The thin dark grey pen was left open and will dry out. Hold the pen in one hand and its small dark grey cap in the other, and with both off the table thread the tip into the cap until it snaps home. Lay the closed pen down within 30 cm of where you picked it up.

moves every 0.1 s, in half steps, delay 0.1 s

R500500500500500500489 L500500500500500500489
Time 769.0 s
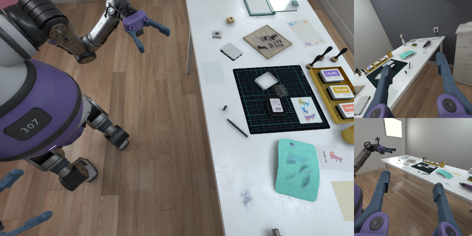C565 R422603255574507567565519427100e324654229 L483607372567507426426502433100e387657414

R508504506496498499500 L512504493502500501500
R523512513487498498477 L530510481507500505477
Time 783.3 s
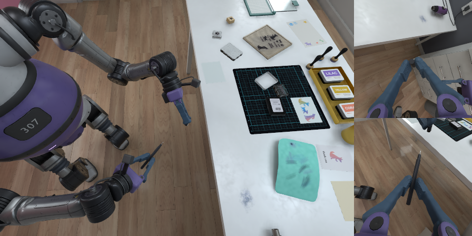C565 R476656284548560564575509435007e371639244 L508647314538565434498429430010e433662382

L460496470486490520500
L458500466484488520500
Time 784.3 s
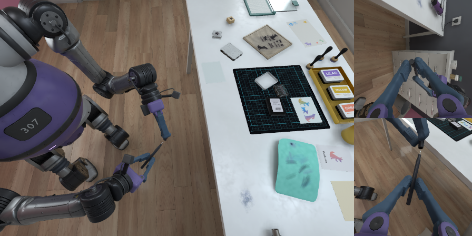C565 R477656285548560564575509435007e372639245 L491646301533559427527420447010e420667370

R512494511
R509494508
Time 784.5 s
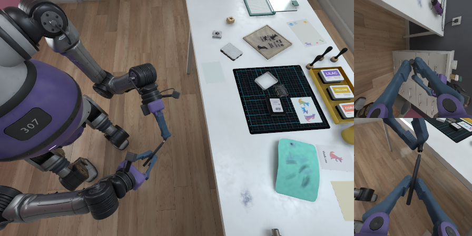C565 R479656287548559565575510435007e373638246 L491646301533559427527420447010e420667370

R505496506
R503496507
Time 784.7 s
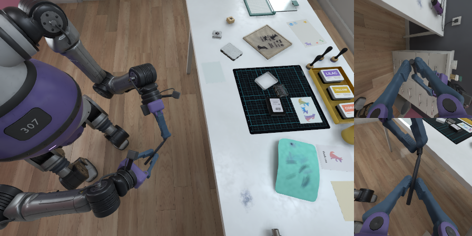C565 R480655288548559565575510435007e374637247 L491646301533559427527420447010e420667370

R503496507
R503496507499496497500
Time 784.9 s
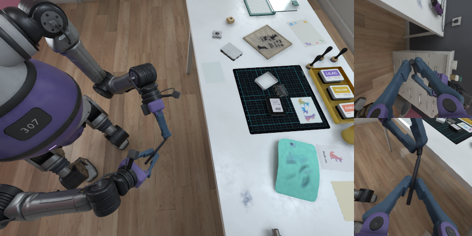C565 R480655288548559564575510435007e375637247 L491646301533559427527420447010e420666370

R504498505499488494500
R509496504497482493500
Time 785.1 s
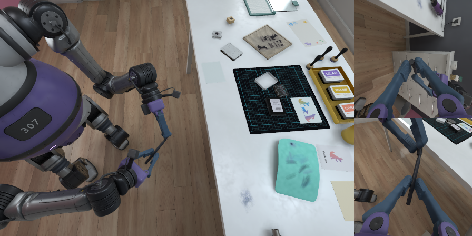C565 R480655288548559565576509435007e375637247 L491646301533559427527420447010e420666370

R512498501496480492500
R513496502496484495500
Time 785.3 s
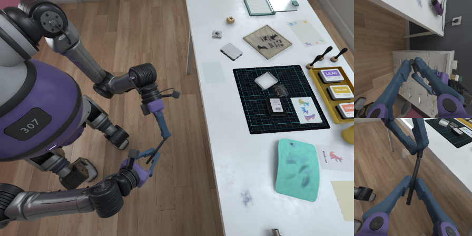C565 R481654289545559567580507441007e377635248 L491646301533559427527420447010e420667370

R513496506498490496500
R510494510
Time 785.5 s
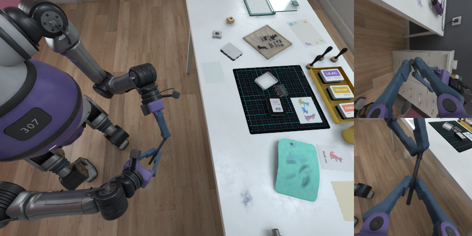C565 R483654289541559570584504447007e381631249 L491646301533559427527420447010e420666370

R510492514
R510490517
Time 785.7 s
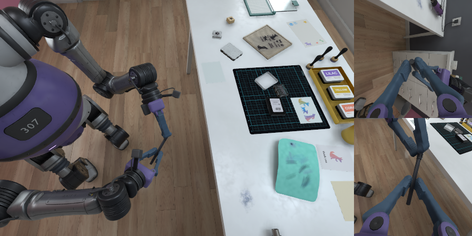C565 R483654289541559570585503447007e381630249 L491646301533559427527420447010e420666370

R510492517
R507492515
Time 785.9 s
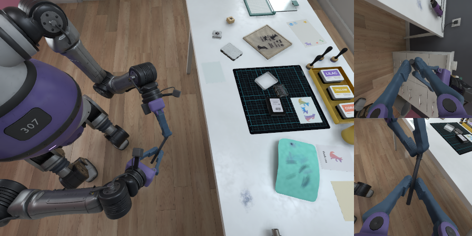C565 R484654290541559570585503447007e382630249 L492646302534559427527420447010e420666370

hold
hold
hold
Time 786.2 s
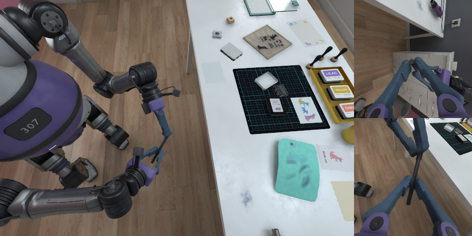C565 R484653290541559570585503447007e382629250 L492646302534559427527420447010e420666370

R499498504
R493502495
R495504494
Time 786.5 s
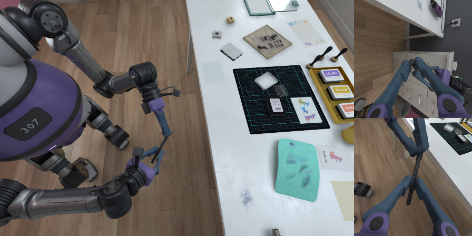C565 R484654290541559570585503447007e381630249 L492646302534559427527419447010e420666370

R496504495500500500500
hold
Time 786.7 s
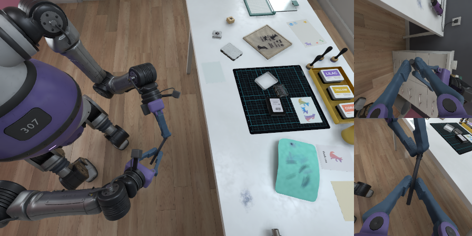C565 R483654289541558570585503447007e381631249 L491646301533559427527420447010e420666370

hold
hold
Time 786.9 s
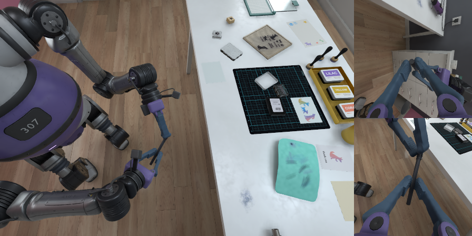C565 R483654289541558570585503447007e380631248 L491646301533559426527420447010e420667370

R498500499500500500515
hold
hold
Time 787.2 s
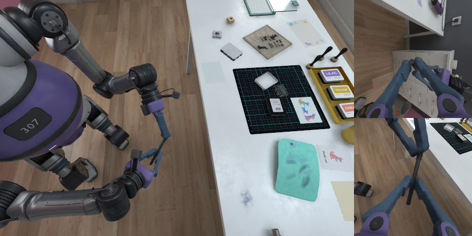C565 R483654289541558570585503447008e380631248 L491646301532559426527420447010e420667370

hold
R501500498
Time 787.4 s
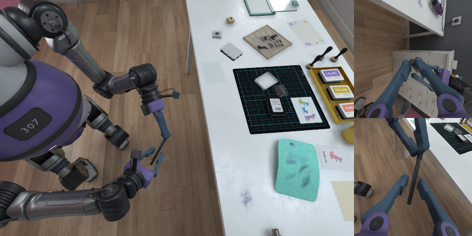C565 R483654289541558570585503447022e380631248 L491646301533559427527420447010e420667370

R499496497
R498492496500500500514
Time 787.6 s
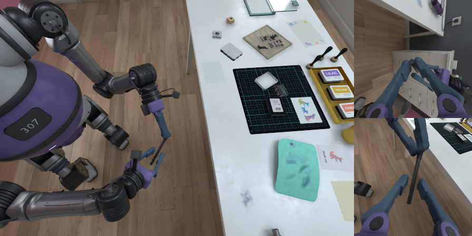C565 R483654288541558570585503447022e380631248 L491646301533559427527420447010e420667370

R495490494
R496488492 L509506508501496506500
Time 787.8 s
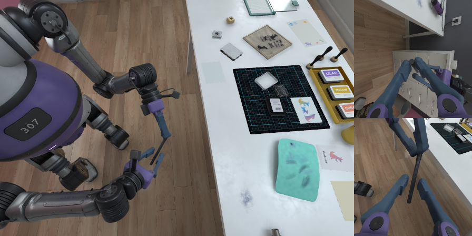C565 R482653288541559570585503447036e380631247 L491646301533559427527420447010e420667370

R496486492 L524514521500490514500
R495486494 L545522538500484524500
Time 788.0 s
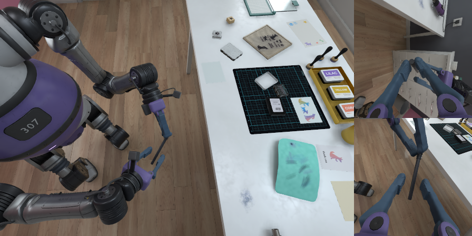C565 R482652287541559570585503447036e380631247 L492647302532561427531421448010e420666370

R495488494 L565528554500478536500
R495488494 L577532565501474542500e560482519
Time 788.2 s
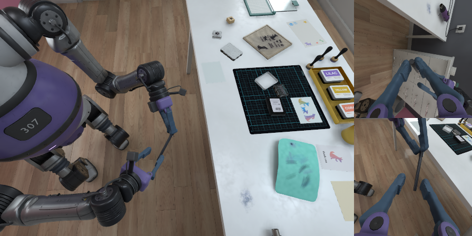C565 R481650286541558570585503447036e379631246 L498650307530564429543425450010e423666370

R495488494 L582530568500472543500e571476541
R495488494 L582528568500470543500e571470541
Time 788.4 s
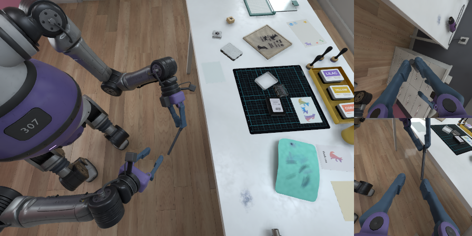C565 R480649285541559570585503447036e379631245 L507654315526569432560433456010e429664371

R493488493 L583528566501470542500e571466539
R492488494 L581528565502470543500e568460535
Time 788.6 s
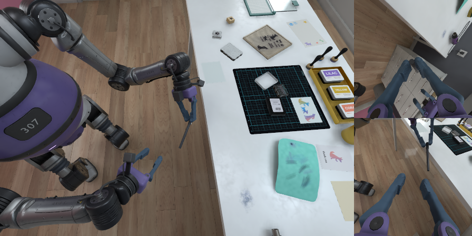C565 R480647285541559570585503447036e378631244 L516657322522572435575445464010e437661376

R493488495 L580528567501470542500
R493488495e498502499 L580530567501472542500
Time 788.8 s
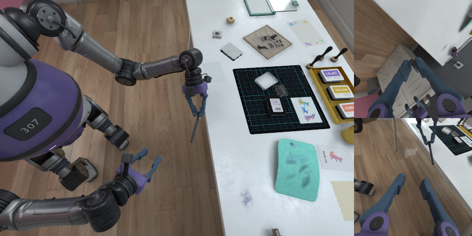C565 R479646284541558570585503447036e378631243 L525660329517576437587458473010e445656380

R493488493e498504499 L580534564501472542500
R495490494500498500514 L578534560502472540500
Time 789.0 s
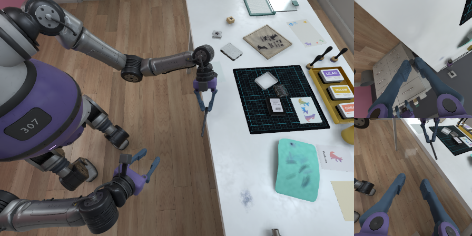C565 R478645283541558570585503447036e378631243 L534663337510578438595473482010e452651381

R493490495 L571534556501474537500
R493490495500500500533 L561530549500478532500
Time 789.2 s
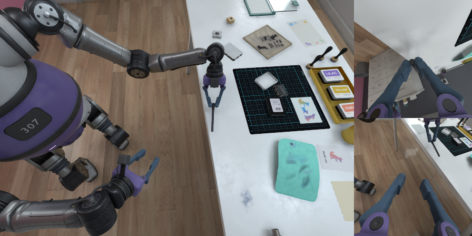C565 R478644283541559570585503448043e377631243 L542667343504579439599489492010e460644381

R495494497 L539522531503488517500
R498496499 L522516517502496504500
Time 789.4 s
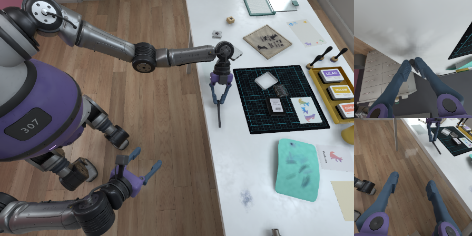C565 R477643282541559570585503448070e377631242 L548670348500579438600500499010e467636382

R498496499 L523526516
R497494498 L526532518501500498500
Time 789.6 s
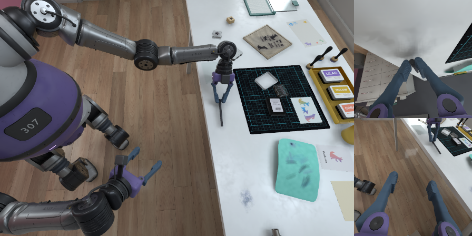C565 R477642282541559570585503448070e377631242 L550672350500579439600500500010e470632382

L515522513
L505506503
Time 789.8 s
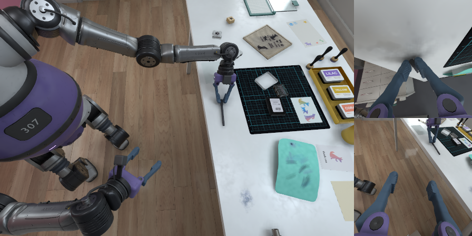C565 R476642282541559570585503448070e377631241 L553675352500579439600500500010e473628382

hold
hold
L500502500500500500512
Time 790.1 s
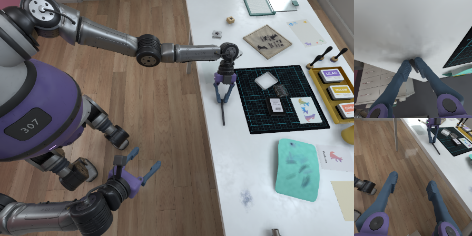C565 R476642282541559570585503448070e376631241 L553675352500579439600500500010e473627382

hold
hold
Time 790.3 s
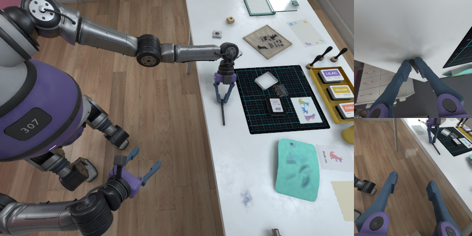C565 R476642282541559570585503448070e376631241 L553675352500579439600500500011e473627382

L498504499502500501500
L498500499
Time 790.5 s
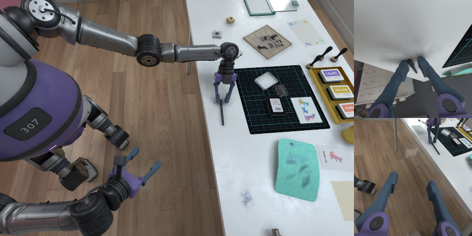C565 R476642282541558570585503448070e376631241 L553675352501579439600500500022e473627382

L497490501
L499476502500500500510
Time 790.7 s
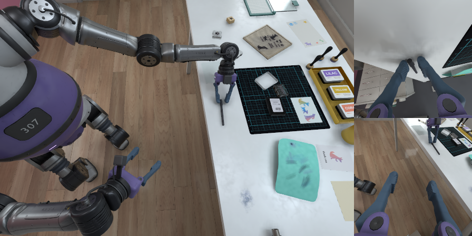C565 R476642282541559570585503448070e376631241 L553675352500579439600500500022e473627382

L500456510
L500446514500500500528
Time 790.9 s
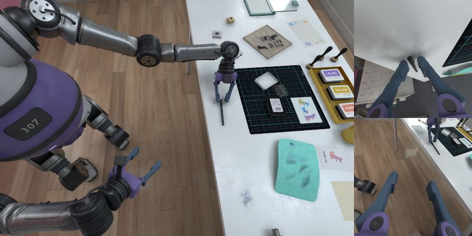C565 R476642282541559570585503448070e377631241 L553672353500579439600500500022e473627383

L500454514e503494502
L500464514500500500527e503492502
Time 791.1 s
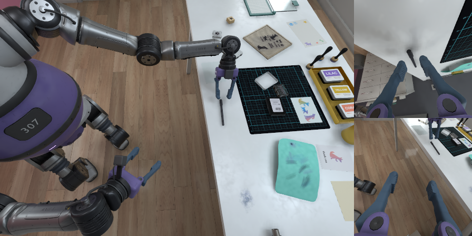C565 R476642282541558570585503448070e377631241 L553665355500580439600500500050e473627384

L499454519e504488519
L500448524e506482526
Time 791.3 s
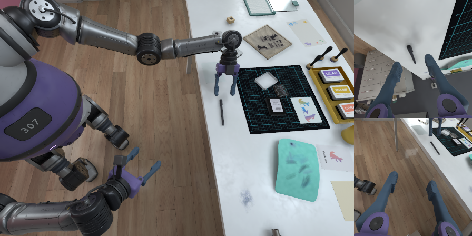C565 R476642282541558570585503448070e376631241 L553663356500579439600500500064e473626384

L500466517
hold
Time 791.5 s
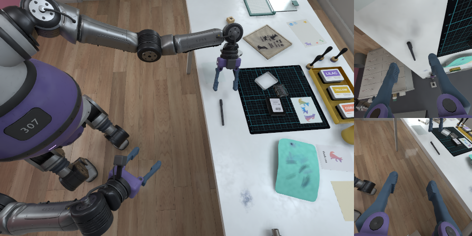C565 R476642282541559570585503448070e376631241 L553656359501580439600500501070e474624388

hold
hold
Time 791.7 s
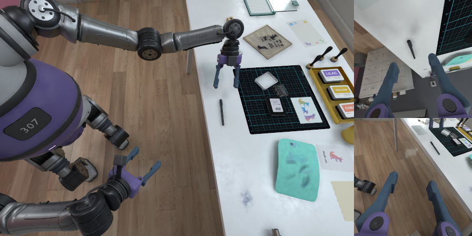C565 R476642282541558570585503448070e376631241 L553655359500580440600500500070e474624388

hold
hold
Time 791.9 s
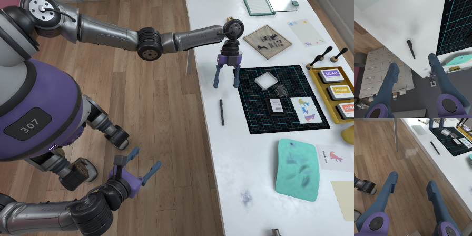C565 R476642282541559570585503448070e376631241 L553655359500580439600500500070e474624388

hold
hold
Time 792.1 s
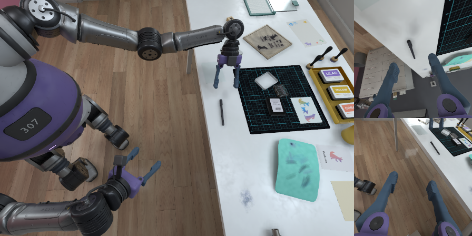C565 R476642282541559570585503448070e376631241 L553655359500580439600500500070e474624388

hold
hold
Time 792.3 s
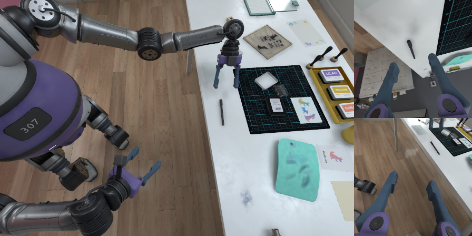C565 R476642282541559570585503448070e376631241 L553655359500580439600500500070e474624388

hold
hold
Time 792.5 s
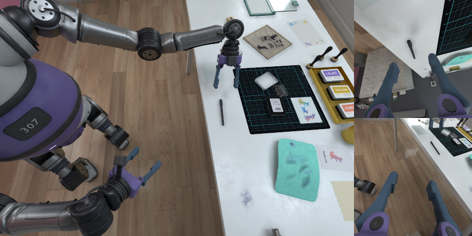C565 R476642282541559570585503448070e376631241 L553655359500580439600500500070e474624388

done
